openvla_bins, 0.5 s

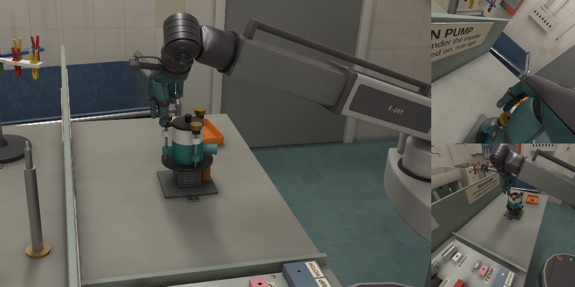R -119 -58 1284, -4 91 42, -30 -41 86, 31, tips 15 25 122, 24 70 123, 7 71 123, -8 32 76, -18 32 68. Base. Camera 667, 4 -91 -42

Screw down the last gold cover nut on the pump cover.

143 120 146 128 128 128 83 128 128 128 128 128 128 128 127 128 128 128 129 128 128 129 128 128 128
